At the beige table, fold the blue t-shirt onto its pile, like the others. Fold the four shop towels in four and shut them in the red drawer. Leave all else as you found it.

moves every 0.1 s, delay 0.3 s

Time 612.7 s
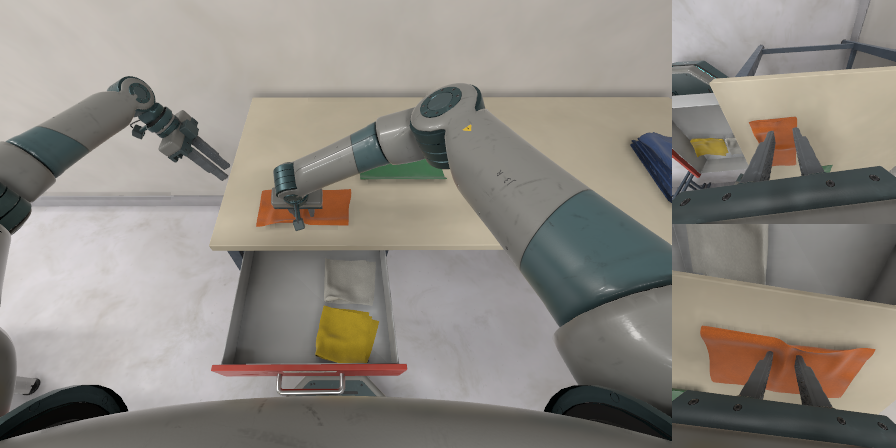C554 R478677381500593538400500499040e548567339 L423646394547588505491500600033e372579308 E500555

R502504498
R501504498500500500491
hold
R501504498500500500495
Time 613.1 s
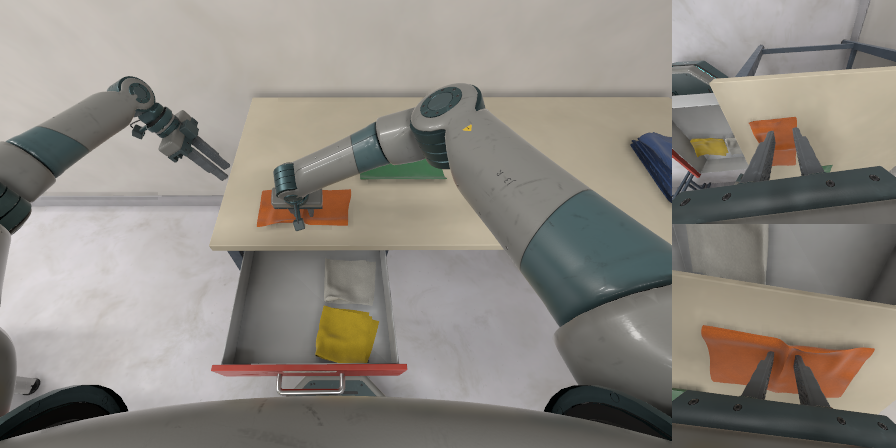C554 R478677381500593538400500499037e548567339 L423646394547588505491500600033e372579308 E500555

hold
R502504498499501500492
hold
R502504498499500500493
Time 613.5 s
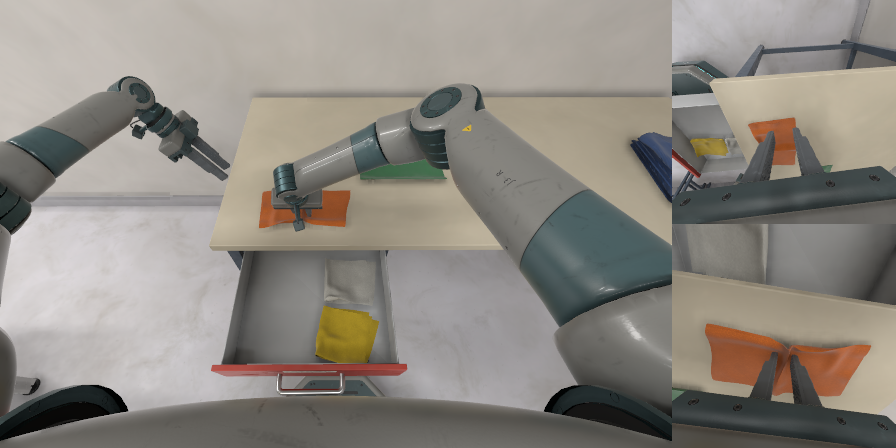C554 R478677381500592538400500499024e548567339 L423646394547588505491500600033e372579308 E500555

hold
R502504497500500500495
hold
hold
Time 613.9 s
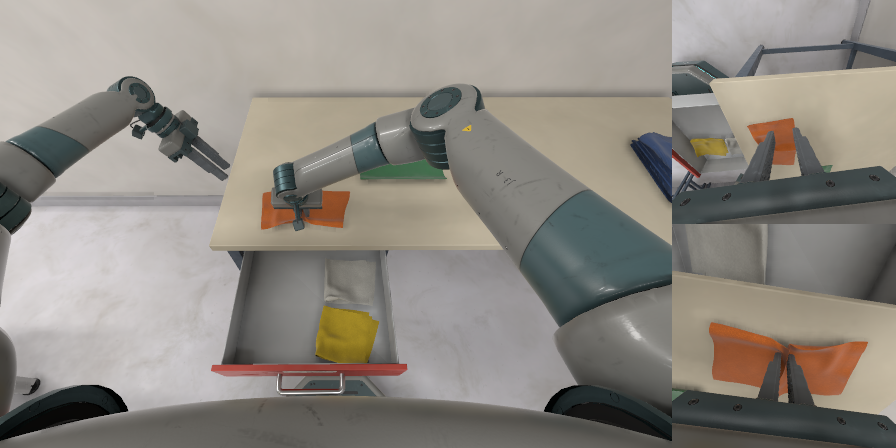C554 R478677381500593538400500499012e548567339 L423646394547588505491500600033e372579308 E500555

hold
hold
hold
hold
hold
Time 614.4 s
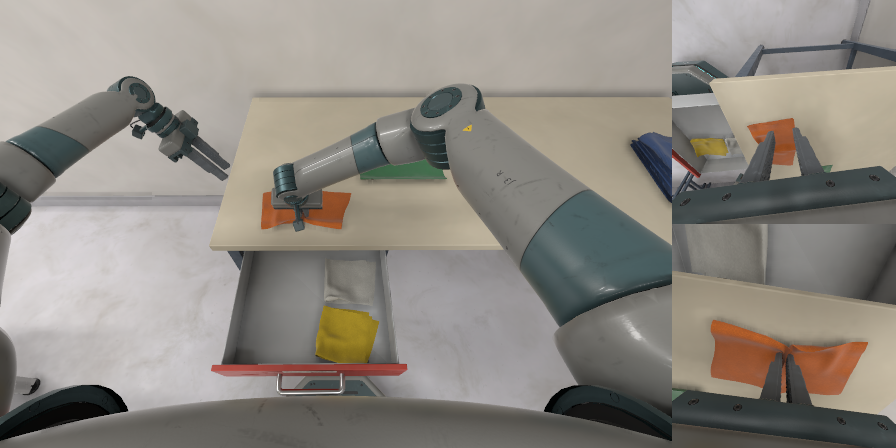C554 R478677381500592538400500499008e548567339 L423646394547588505491500600033e372579308 E500555

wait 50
R501498498
R502497497
R502490497498500500500
R502482497
R501472496
R501466495
R501464494e504475503
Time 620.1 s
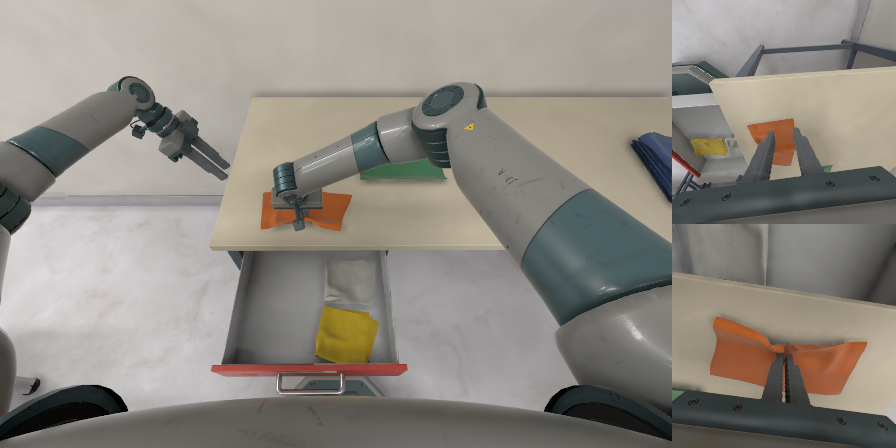C555 R478676380500593537400500499005e548567339 L423646394547588504491500600033e372579308 E500555

R501462494e502474503
R501462493e504472502
R501462493
R501461492
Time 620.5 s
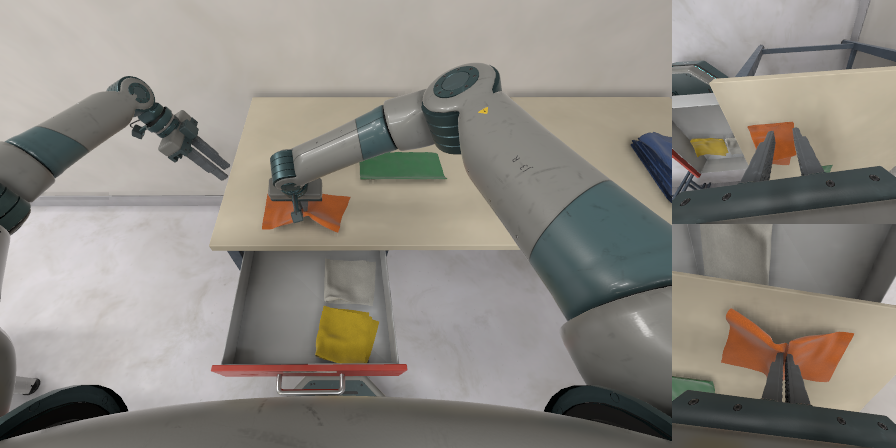C555 R478666379500593537400500499005e550561340 L423646394547588505491500600033e372579308 E500555

R500462491
R499462491
R498463490e501474499
R498465490
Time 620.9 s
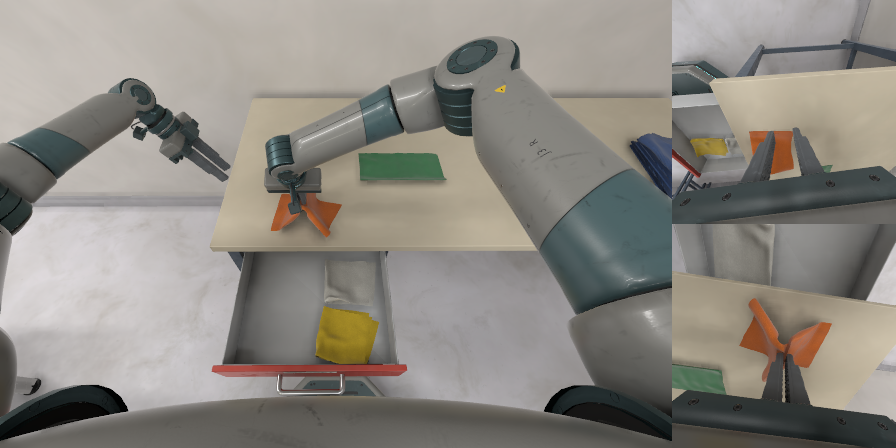C555 R478656377499593537400500499005e552553341 L423647394547588504491500600033e372580308 E500555

R499469491
R499475492
R499482494
R500489496
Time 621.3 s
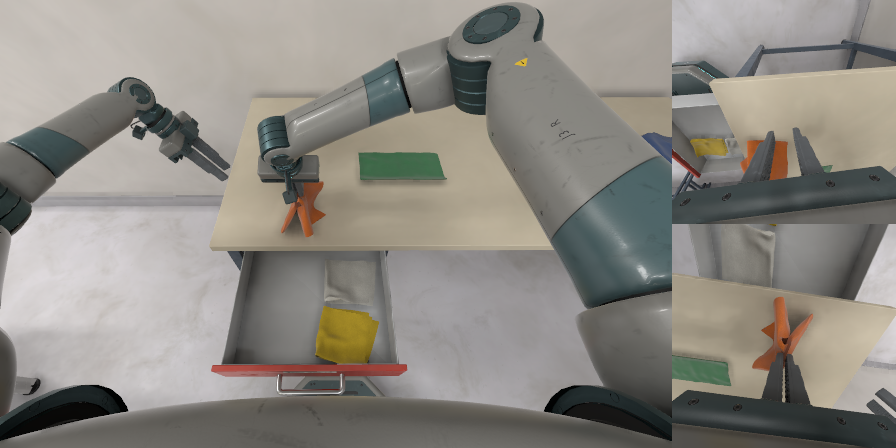C555 R477644375500593537400500499005e554544341 L423646394547588504491500600033e372579308 E500555

hold
hold
hold
hold
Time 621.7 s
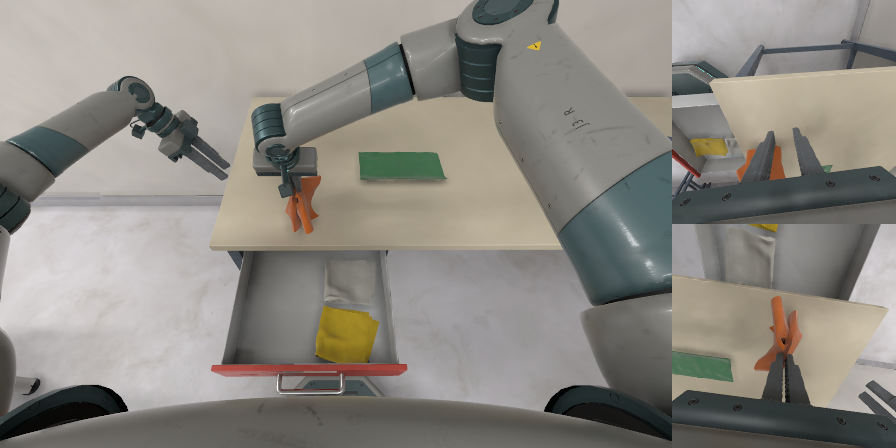C555 R477638373500593537400500499005e554539340 L423646394547588505491500600033e372579308 E500555

hold
hold
hold
hold
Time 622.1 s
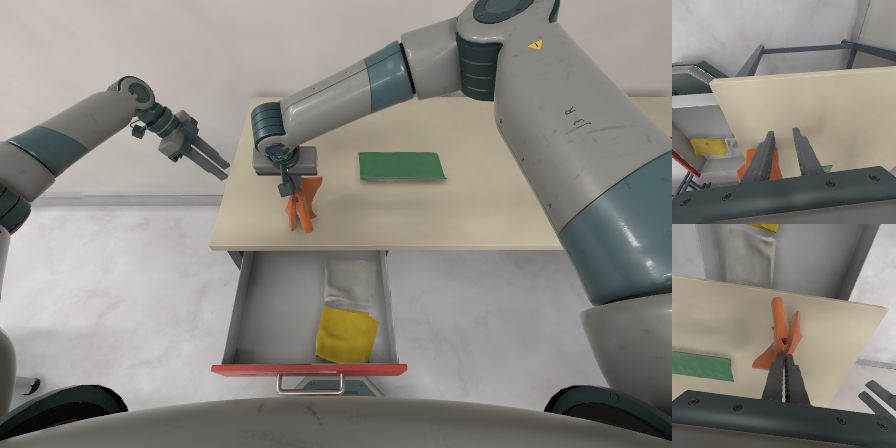C555 R477638373500593536400500499005e554539340 L423646394547588504491500600033e372579308 E500555

hold
hold
hold
hold
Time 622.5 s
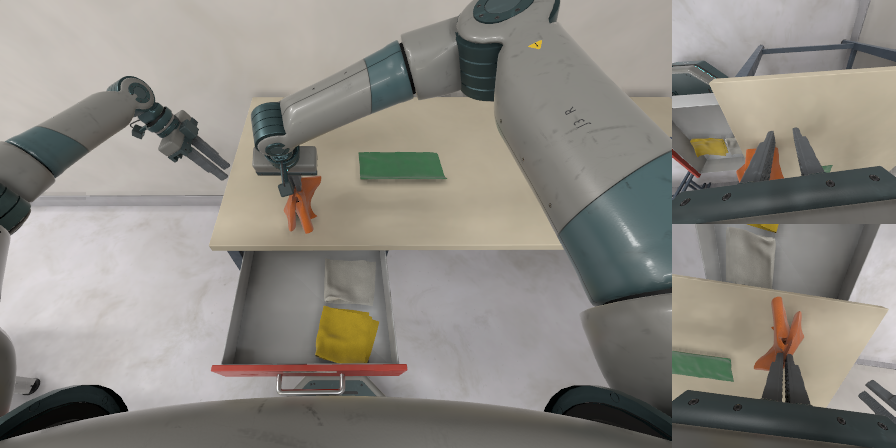C555 R477638373500593536400500499005e554539340 L423646394547588504491500600033e372579308 E500555

R499495497499501500500
R498491496497501500500
R494484493494501500500
R491479490491500500500
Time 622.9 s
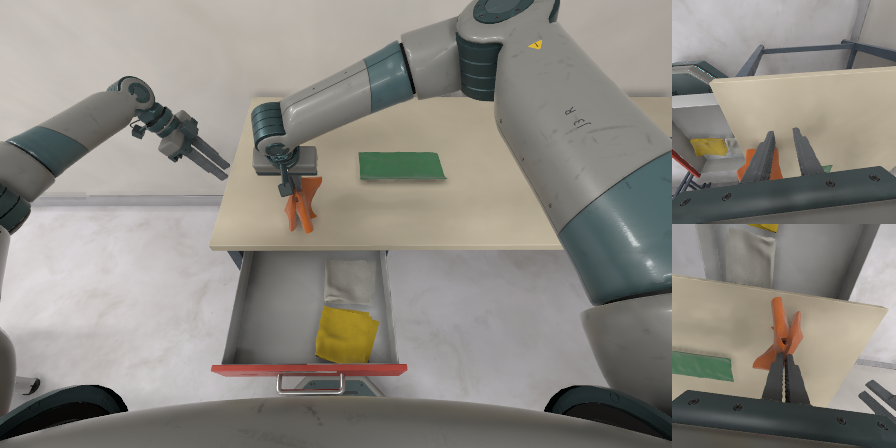C555 R477638373500593536400500499005e554539340 L423646394547588504491500600033e372579308 E500555

R486478485489500500500
R482481482487500500500
R477485478487500500500
R474489475487500500500e477504497
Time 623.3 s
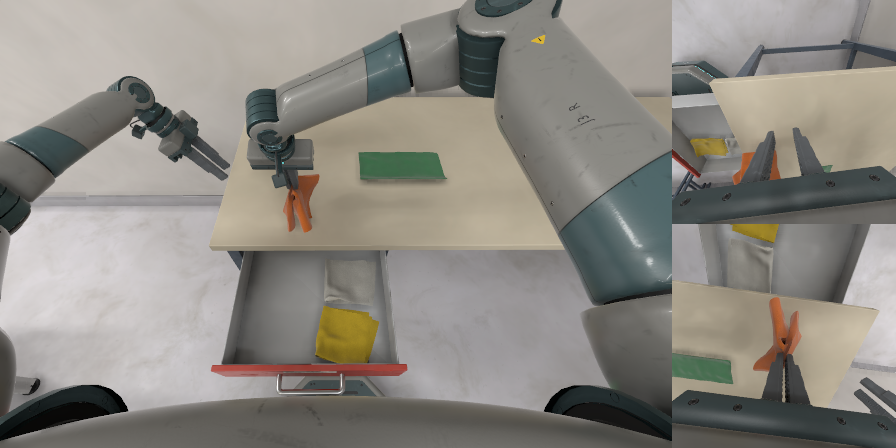C555 R475634371500595530400500500005e553538340 L423646394547588504491500600033e372579308 E500555

R472492472488500501500
R470493470489500501500
R470495469489500501500
R469496469490500500500
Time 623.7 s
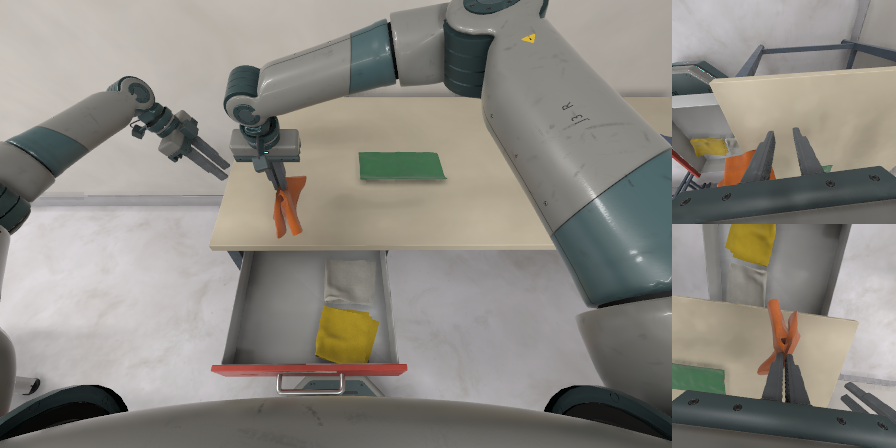C555 R468630365500599517400500500005e549537340 L423646394547588504491500600033e372579308 E500555

R470498470491500500500
R470500470491500500500
R471501470492500500500
R472502470493500501500
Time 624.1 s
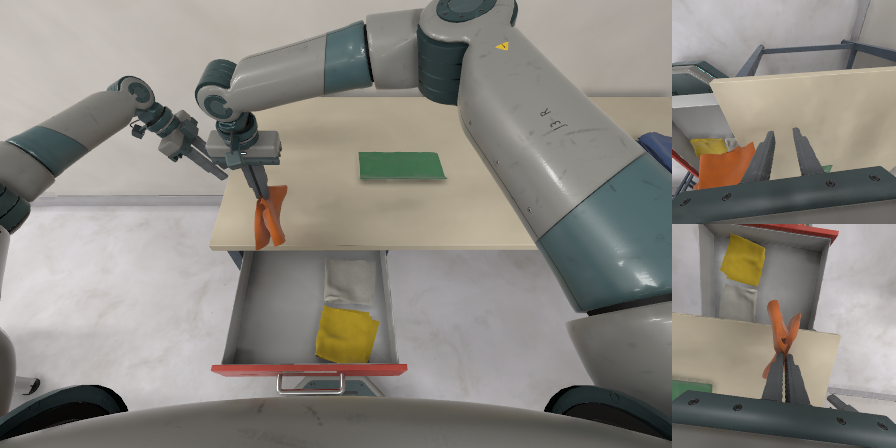C555 R458628356500600506400500500005e541539338 L423646394547588505491500600033e372579308 E500555

R472504469493500501500e471511492
R473505470494500501500
R475506472494500500500
R478506476495500500500
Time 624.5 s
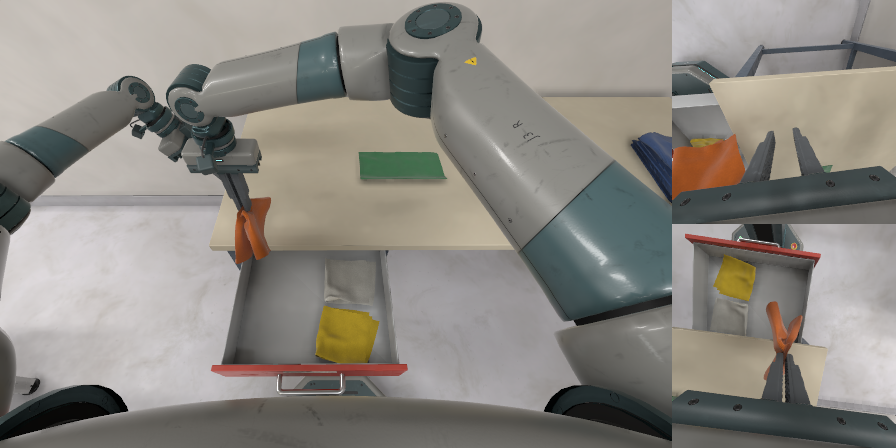C555 R449629348500600497400500500005e533542336 L424646394547588504491500600033e372579308 E500555

R482505481
R487504485
R493502490499500501500
hold
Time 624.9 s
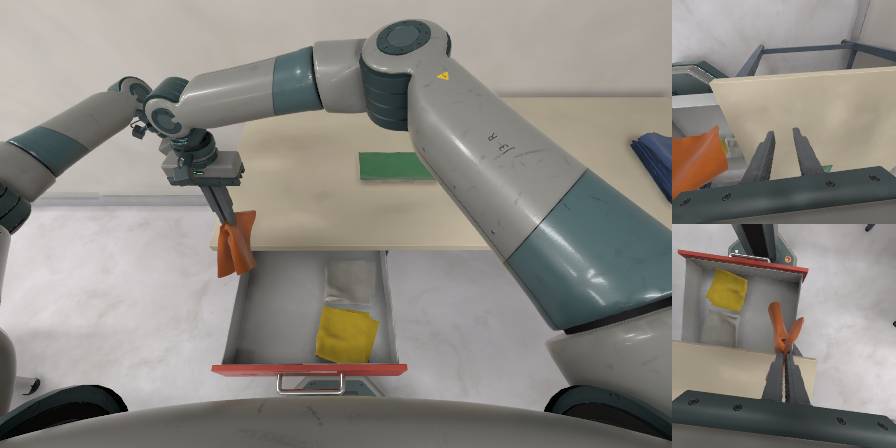C555 R442631340500600491400500500005e525546334 L424646394547588505491500600033e372579308 E500555

hold
hold
hold
hold
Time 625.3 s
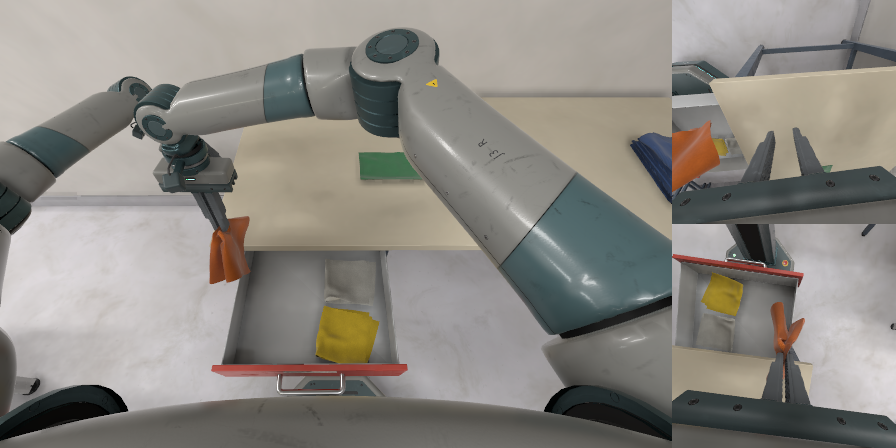C555 R439632337500599490400500500005e522547333 L424646394547588504491500600033e372579308 E500555

hold
hold
hold
hold
